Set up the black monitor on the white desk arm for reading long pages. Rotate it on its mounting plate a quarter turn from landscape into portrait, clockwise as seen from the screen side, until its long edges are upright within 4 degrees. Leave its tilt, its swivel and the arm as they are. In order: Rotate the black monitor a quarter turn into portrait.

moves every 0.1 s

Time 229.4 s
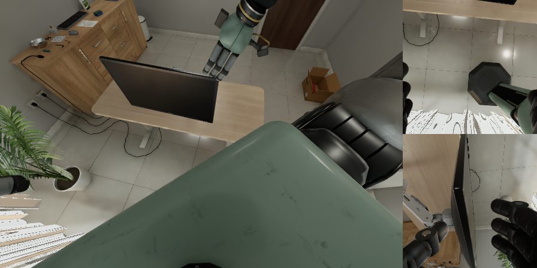C562 R508570352461591512473501404047t500467645i523532646m500532646r477532646e607508319 L431535263510591539598499478126t500576645i523426647m500426647r477426647e398494160

R500505503
R499512507
R497517508499500500500
R495520508
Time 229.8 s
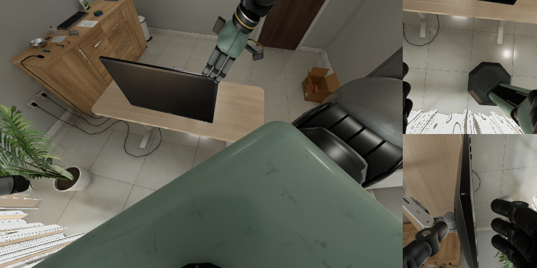C562 R507576356461592511473500404047t500467645i523532646m500532646r477532646e606508321 L431535263510591540598499478126t500576645i523426647m500426647r477426647e398494160

R493522506
R492521503t500502500i500498500m500498500r500498500
R492519501t500505500i500495500m500495500r500495500
R493516500t500509500i500491500m500491500r500491500
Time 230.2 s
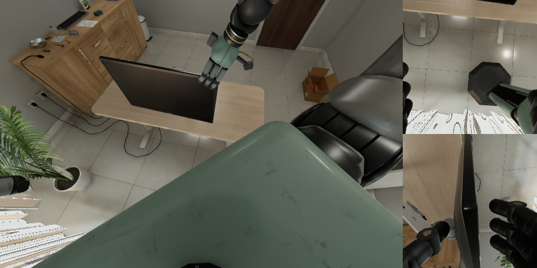C562 R503585357461592511473500404042t500469645i523529646m500529646r477529646e603508325 L431535263510591539598499478126t500576645i523426647m500426647r477426647e398494160

R495511499t500501500i500499500m500499500r500499500
R497507499t500505499i500498500m500498500r500498500
R499503499t500501500i500499500m500499500r500499500
Rt500504500i500495500m500495500r500495500
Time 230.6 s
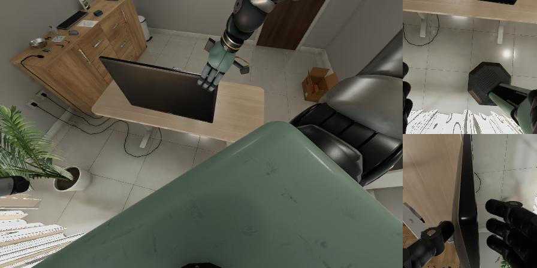C562 R502588357461591511473500404035t500473644i523526646m500526646r477526646e601508327 L431535263510591540598499478126t500576645i523426647m500426647r477426647e398495160

Rt500504500
Rt500504500i500495500m500495500r500495500
Rt500504500i500495500m500495500r500495500
Rt500499500i500495500m500495500r500495500
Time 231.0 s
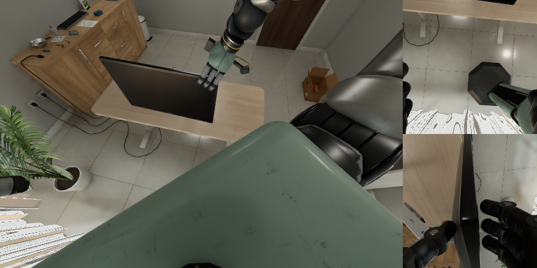C562 R502588358461591511473500404026t500476645i523520646m500520646r477520646e601508327 L431535263510591539598499478126t500576645i523426647m500426647r477426647e398495160

Ri500495500m500495500r500495500
Ri500495500m500495500r500495500
Ri500495500m500495500r500495500
Ri500495500m500498500r500499500
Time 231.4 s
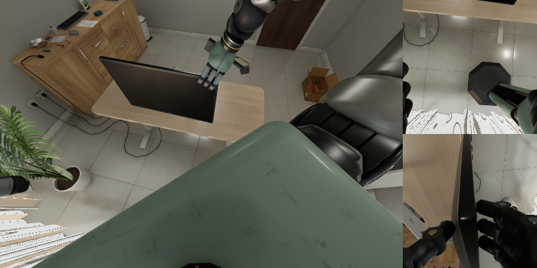C562 R502588357461591511473500404024t500474645i523515647m500515647r477516647e601508327 L431535263510591540598499478126t500576645i523426647m500426647r477426647e398495160

Rt500505499i500498499m500498499r500498499
Rt500512497i500497498m500496498r500496498
R500500500t500516495i500494497m500493497r500493497
hold
Ri500492497m500492497r500492497
hold
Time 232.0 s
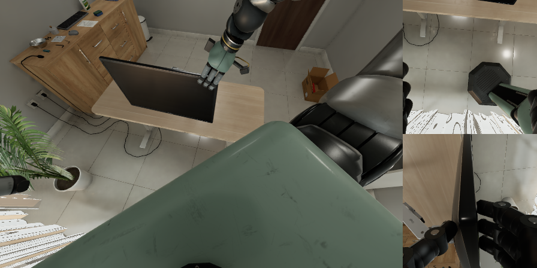C562 R502588358461591511473500404020t500477644i523515646m500515646r477515646e601508327 L431535263510591539598499478126t500576645i523426647m500426647r477426647e398494160

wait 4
R500499500
hold
hold
R503505499
R506511498501500501500
R511521497501500502500
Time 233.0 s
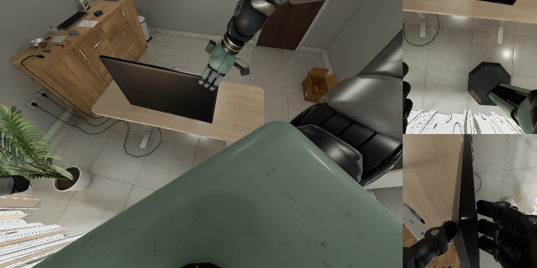C562 R503590358460591512473501404020t500477644i523515646m500515646r477515646e602510328 L431535263510591540598499478126t500576645i523426647m500426647r477426647e398494160

R514529496
R515539495500500502500
R514545495500500502500
R511548496500500502500e516556501
